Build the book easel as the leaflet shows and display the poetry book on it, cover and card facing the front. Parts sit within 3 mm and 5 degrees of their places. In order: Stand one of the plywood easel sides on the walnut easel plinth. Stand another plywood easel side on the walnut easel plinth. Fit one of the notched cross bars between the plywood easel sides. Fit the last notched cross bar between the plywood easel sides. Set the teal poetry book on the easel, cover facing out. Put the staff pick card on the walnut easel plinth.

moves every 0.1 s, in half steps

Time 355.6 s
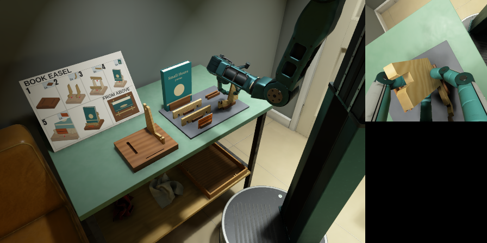C540 R552663499530593523466533412017t500483651i514508651m485509651e577616425

Rt500502501i503502501m501499501
Ri504502502m494503503
Rt500500503
Rt500503501
Rt500505500
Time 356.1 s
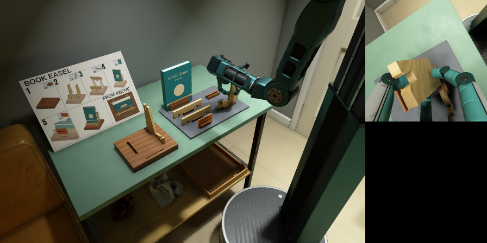C540 R552663499530593523466533412017t500487653i516509652m483510652e577616425

Rt500506500
Rt500505500
hold
Rt500507495i488493494m510494495
Rt500514490i478487487m520488488
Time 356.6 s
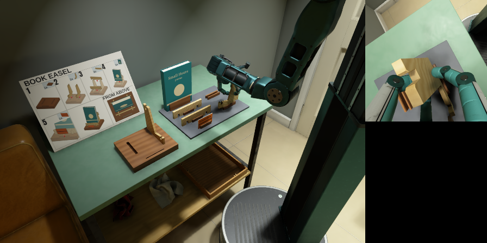C540 R552663499530593523467533412013t500493652i516509652m484509651e577616425

Rt500519487i472484481m526485483
R500494500m518490488
R500484500
R500476500
R500472500
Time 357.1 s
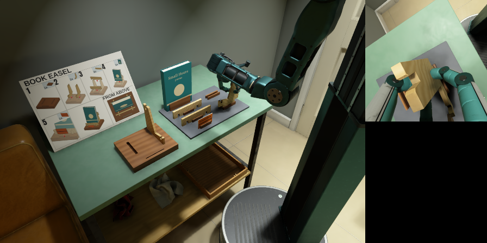C540 R552660499530593523467533412003t500495651i514508651m494504647e577616425

R500474500
R500478500
R500484500
R500490500
hold
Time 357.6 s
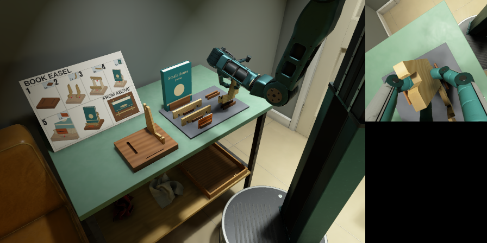C540 R552655499530593523466533412003t500495650i515508651m494504647e577616425

hold
hold
R485494486498496501500
R469488473498490501500
R449480455500482503500
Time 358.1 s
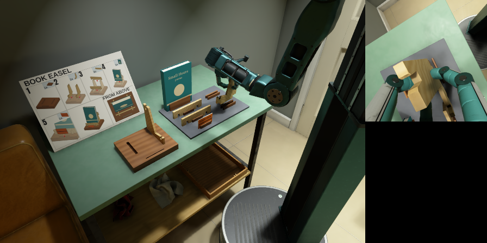C540 R547653495528593524471532410003t500495650i515508651m494504647e577616425

R433476442500476503500
R418472428498470504500
R410470419495466503500
R405472415495464503500
R403478414495464503500
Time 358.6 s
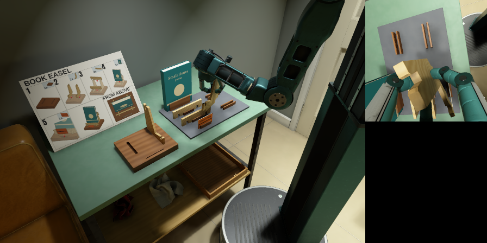C540 R524646475518594529497530405003t500495650i514508651m494504647e574616421

R407482411495464503500
R409486408495462503500
R408488406494460502500
R406492407492460503500
R406494410492460503500
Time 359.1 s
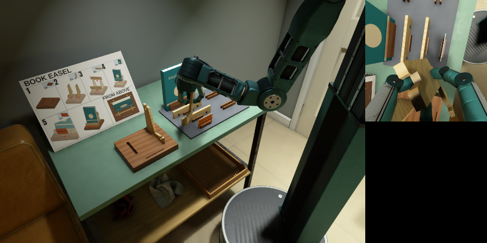C540 R500643451506595530530527408003t500495650i514508651m494504647e565615417

R404496411492460503500
R400498416492460503500
R396500421492458503500
R390504430493456505500
R385510444495456506500
